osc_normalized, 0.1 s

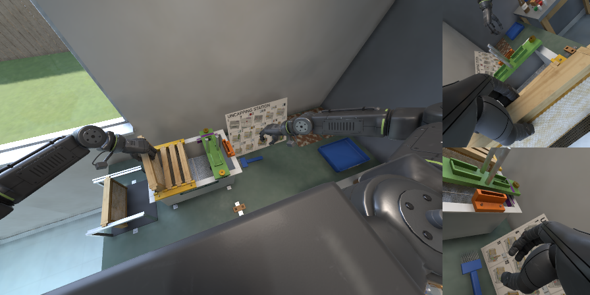R 419 -362 296, 0 0 -100, 82 57 0, 24, tips 13 21 104, 20 57 105, 5 57 105, -9 34 56, -18 33 50. L 480 159 342, 5 0 -100, -1 100 0, 20, tips 17 -20 105, 20 -53 104, 5 -52 103, -9 -37 46, -18 -35 43. Base. Head -19 57. Camera 108 -27 865, 51 -18 -84, -33 -94 0

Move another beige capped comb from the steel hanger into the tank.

[0.003, 0.000, -0.002, 0.000, 0.000, 0.000, 0.42, 0.000, 0.000, 0.000, 0.000, 0.000, 0.000, 0.000, 0.000, 0.000, 0.000, 0.000, 0.000, 0.000, 0.000, 0.000, 0.000, 0.000, 0.000, 0.000, 0.000, 0.000, 0.89, 0.000, 0.000, 0.000, 0.000, 0.000, 0.000, 0.000, 0.000, 0.000, 0.000, 0.000, 0.000, 0.000, 0.000, 0.000, 0.000, 0.000, 0.000, 0.000, 0.000]
